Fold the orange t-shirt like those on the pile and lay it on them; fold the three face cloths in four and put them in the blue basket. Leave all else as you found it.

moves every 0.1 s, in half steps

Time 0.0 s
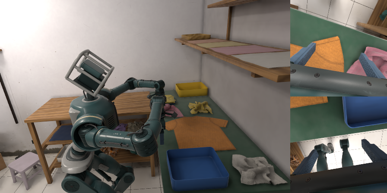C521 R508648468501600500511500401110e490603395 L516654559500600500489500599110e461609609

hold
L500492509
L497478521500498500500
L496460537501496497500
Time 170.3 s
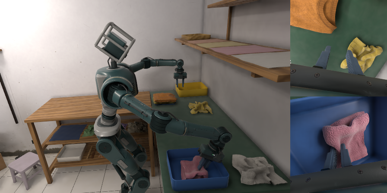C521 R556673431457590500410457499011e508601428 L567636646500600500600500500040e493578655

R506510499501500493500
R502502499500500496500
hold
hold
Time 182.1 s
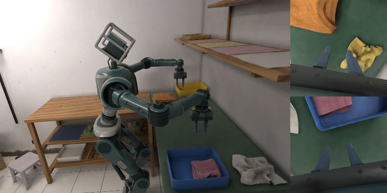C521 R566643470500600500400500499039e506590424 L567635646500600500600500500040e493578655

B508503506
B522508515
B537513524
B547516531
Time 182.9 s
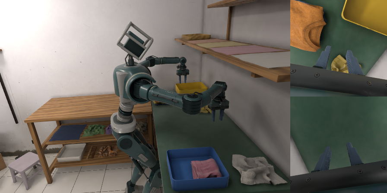C521 R602644503500600500401500486039e549590448 L579636677499600500599501514040e504578676

B512504509
hold
hold
hold
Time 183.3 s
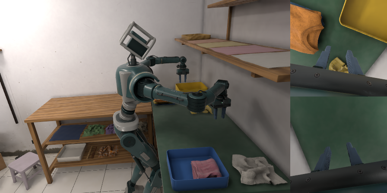C521 R605643506500600500401500484039e553590451 L579635679500600500599500516040e505578678

hold
hold
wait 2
R500500500
hold
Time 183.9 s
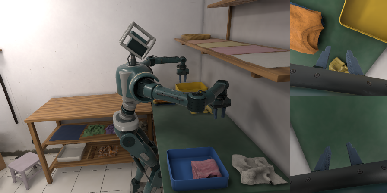C521 R605643506500600500401500484039e553590451 L579636680500600500599500516040e505578678

R499500503
R497502517 L503504492500504500500
R492504535 L506510484499508498500
R487506553499502498500 L508516476499512498500
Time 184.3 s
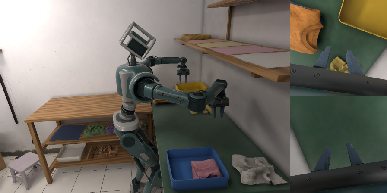C521 R604644511500600500401500484039e554590453 L580637677500600500599500512040e505579678

R485506567501502497500 L510520471499516498500
R484508574501502497500 L510524466501516497500
R483508577501502497500 L512524465501516497500
R483508577501502497500 L512522465499518498500
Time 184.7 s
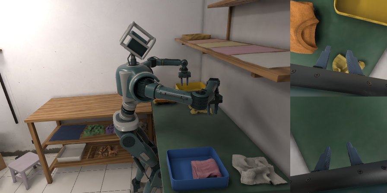C521 R600646527502600500401502486039e560592461 L583642670502600500600498499040e507581677

R483508577501502497500 L512522465499518498500
R483508577501502497500 L510522466499516498500
R483506575501502497500 L511520468498516496500
R484508574501502497500 L510522466498518496500
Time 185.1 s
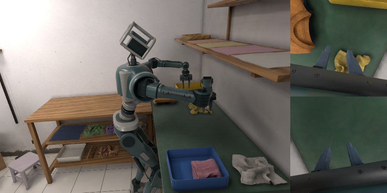C521 R597647542504600501401504487039e565593472 L585646664503600499599497488040e510583675

R484508574501502497500 L510522466501518497500
R483508575501502497500 L513522467501516497500e515504490
R483508575501502497500 L512522465499516498500e515502489
R483508575499502498500 L512522465498516496500
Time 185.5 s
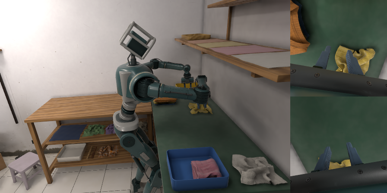C521 R592649560506600501401506489039e568595486 L588651655505600498596495473040e513584673

R484508574499502498500 L510522466498518496500
R485506576501502497500 L510522466499518498500
R483508577503502496497 L511522468501516497500
R484516574501502497500 L511524468501516497500
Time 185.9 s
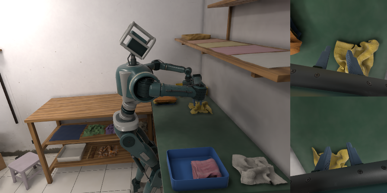C521 R589651577508600501401508491037e569596501 L590656648507600497592493461040e516587670

R487524570 L510526469499514498500
R490530571 L508534476
R491532569 L505542482
R492536562 L502544486
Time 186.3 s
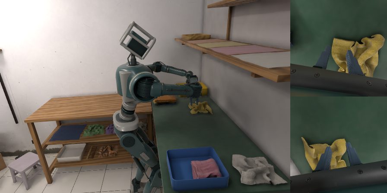C521 R587658592508600500401508491036e567599516 L592664643507600497590492457040e519591668

R494542552 L501544484
R497544535 L503536488
R497542517 L502528490e507508492
R498526505 L502514495e505500496
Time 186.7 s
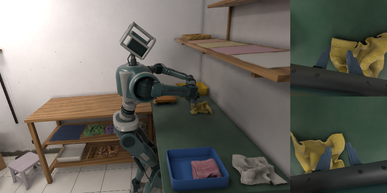C521 R586667599508600500401508491036e563603525 L592672641507600497590492457040e521594665

L501504497
hold
R500500500
R500500500500500500496
R497506499 L498506501
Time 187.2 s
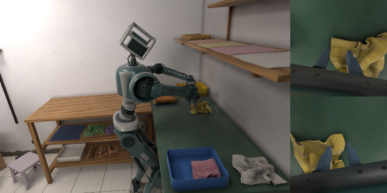C521 R586667599508600501401508491033e563604526 L592672641507600497590492457040e521594665

R495512498500500500497 L495512504
R493514499 L495516504500502500500
R493514499 L495516503
L496510502
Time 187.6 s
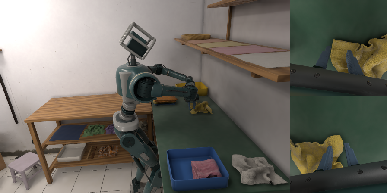C521 R584670598508600501401508491030e563605525 L591675641507600497590492456040e520596665

R499504498
hold
hold
hold
R498504501500498500500 L500502500
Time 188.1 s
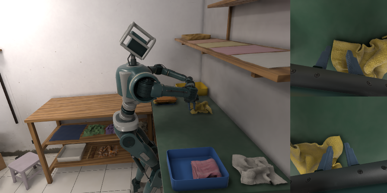C521 R584670598508600501401508491030e563606525 L591675641507600497590492456040e520596665

R500508500 L502506499
R500512500 L502508499
R500512500 L500506500
R498512501 L500506500
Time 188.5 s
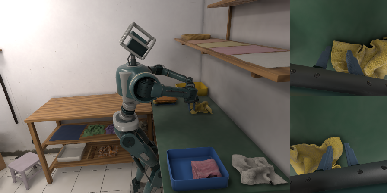C521 R584673598508600501401508490030e562607525 L591677641507600497590492456040e520597665

R500510500 L500506500
R500510500 L499506498
R500512500 L499508498
R500512500 L500508500
